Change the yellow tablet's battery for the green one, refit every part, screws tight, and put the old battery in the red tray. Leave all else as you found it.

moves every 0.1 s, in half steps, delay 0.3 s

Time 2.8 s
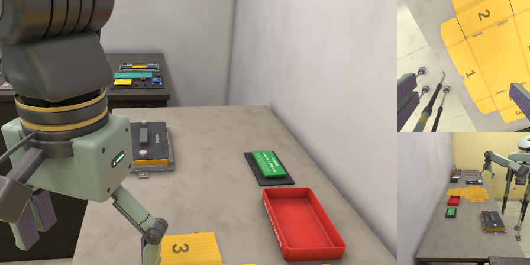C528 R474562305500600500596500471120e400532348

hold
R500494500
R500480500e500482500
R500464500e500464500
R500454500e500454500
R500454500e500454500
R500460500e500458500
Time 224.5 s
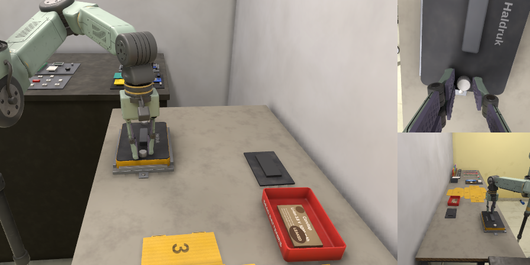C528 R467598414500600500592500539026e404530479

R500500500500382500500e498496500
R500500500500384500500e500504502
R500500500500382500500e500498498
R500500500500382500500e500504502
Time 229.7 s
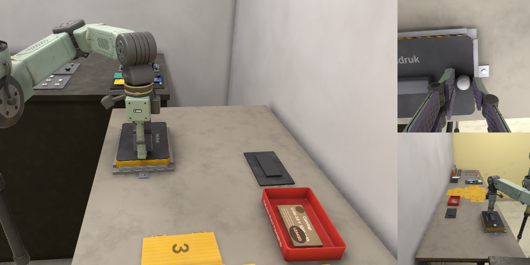C528 R467598414500600500518500402026e408545482

R500500500500392498500e484452490
R500500500500390498500
R500500500500392500500e495478495
R500500500498390500500e498496498
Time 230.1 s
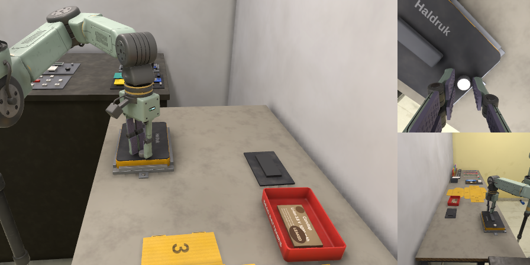C528 R467598414500600500583500444026e406537481

R500500500498392500500e496494499
R500500500500392500500e500500500
R500500500500394500500
R500500500500402500500e500502502
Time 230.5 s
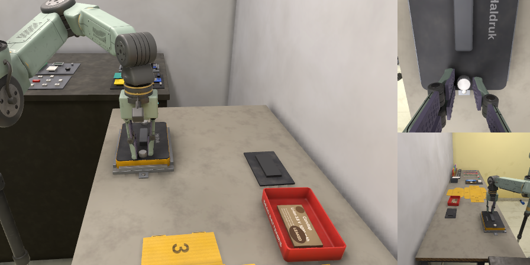C528 R467598414500600500597500523026e404531479

R500498500500420500483e505512503
R500500500500484500500
R500500502500550500500
R500500500500590500500
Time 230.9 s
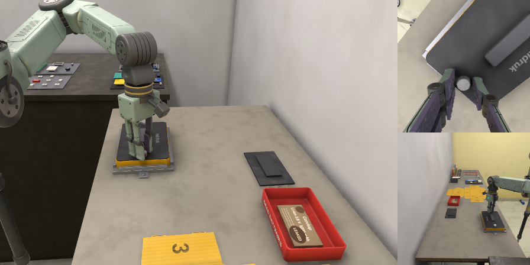C528 R467598414500600500554500584026e404530479

R500500498500606500500
R500500498500608500500
R500500498500610500500
R500500498500608500500
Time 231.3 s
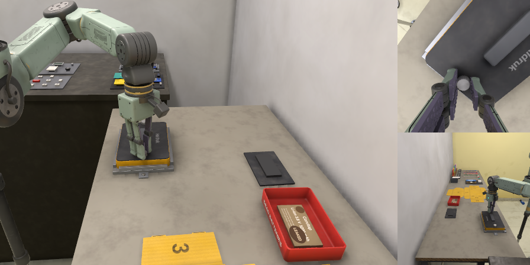C528 R467598414500600500570500571018e405535480

R500500500500610500500
R500500500500610500500
R498500500500608500500
R498500500500610500500e500506500
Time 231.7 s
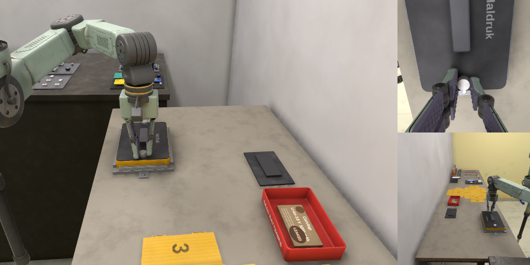C528 R467598414500600500600500499017e408544482

R498500500500608500500e498494498
R498500500500610500500e502502498
R498500500502608500500e500492498
R500500500502608500500
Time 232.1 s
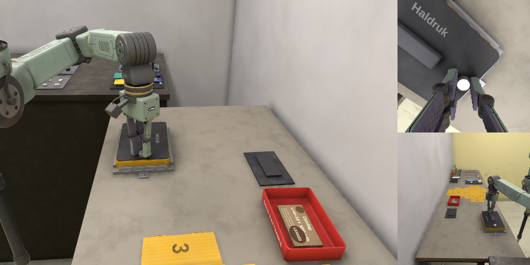C528 R467598414501600500568500426017e409550483

R500500500502604502500
R500500500500478500500
hold
hold
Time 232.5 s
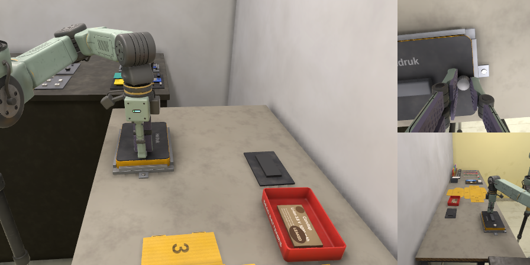C528 R467598414501600500494500400017e409550483

hold
hold
R500500500500532500500
R500500500500560500500
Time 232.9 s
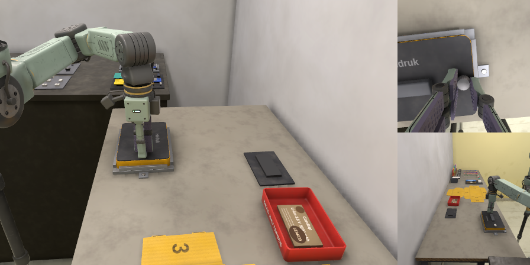C528 R467598414501600500503500400017e409549483

R500500500500548500500
hold
hold
hold
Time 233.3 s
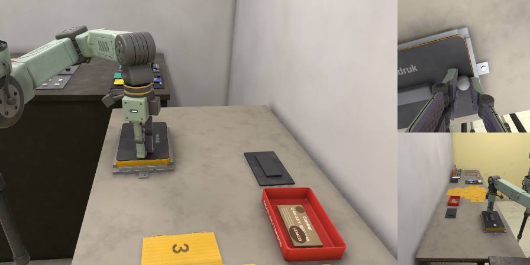C528 R467598414501600500483500401017e409551483

R500500500500502500511
hold
hold
hold
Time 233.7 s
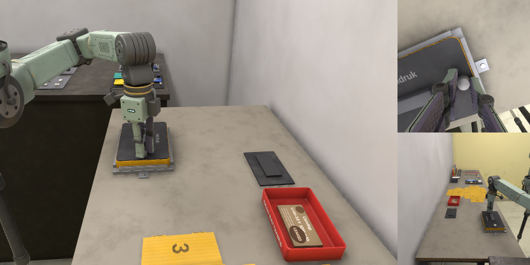C528 R467598414501600500475500403017e410552483

hold
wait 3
R500490500
R500476500500500500532
R500460500500498500500e493458497
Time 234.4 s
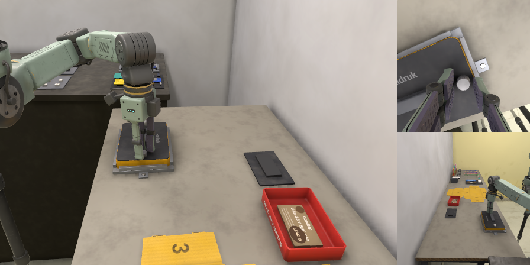C528 R467598414501600500475500403028e410552483

R500448500500492500500e487430492
R502428502500474500500e486424488
R504412501500452500500e487422484
R506412501498432502500e487422480
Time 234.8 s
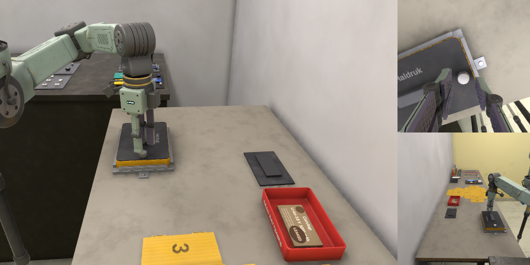C528 R467592414501600500476500403038e409548482

R506422501498420502500e489436482
R507436503500416500500e489444480
R507448503500420500500e482442477
R506464501498434500500e487458482
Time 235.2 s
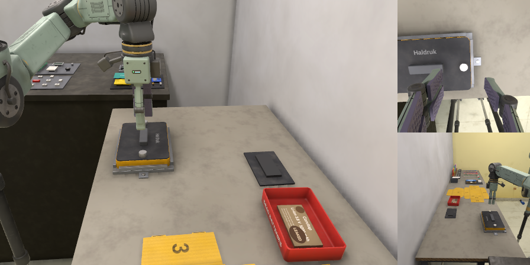C528 R468574414501600500516500401060e406531479

R504478499498454500500e497482492
R502490502500472500500
R500498502500486500500
R500500500
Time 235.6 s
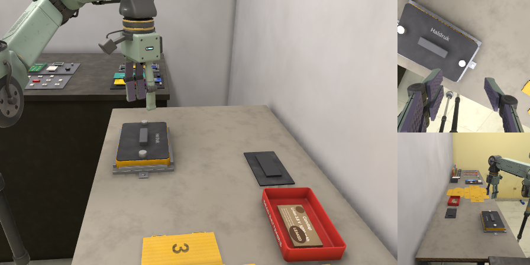C528 R469564414500600500564499423060e403520475

hold
hold
hold
hold
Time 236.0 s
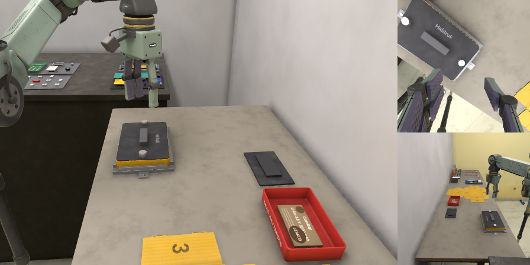C528 R469563415500600500571499430060e403518474

hold
hold
hold
hold
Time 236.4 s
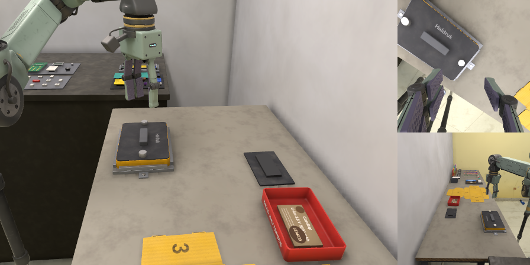C528 R469563415500600500571499430060e403518474

hold
hold
hold
hold
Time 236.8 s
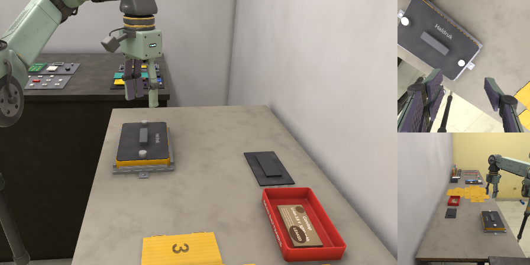C528 R469563415500600500571499430060e403518474

done
